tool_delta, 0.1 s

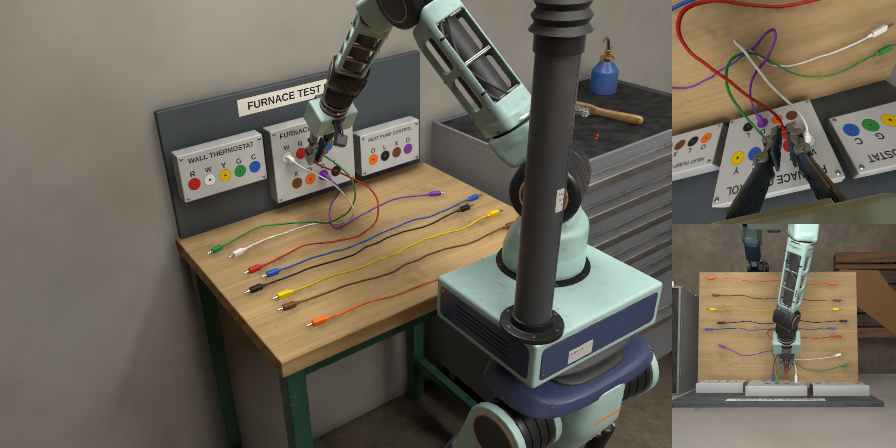R -88 616 1467, -30 82 49, -85 0 -52, 11. Base. Camera 785, -3 48 88, 100 6 0

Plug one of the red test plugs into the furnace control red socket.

R490501506500500500489 B500500500
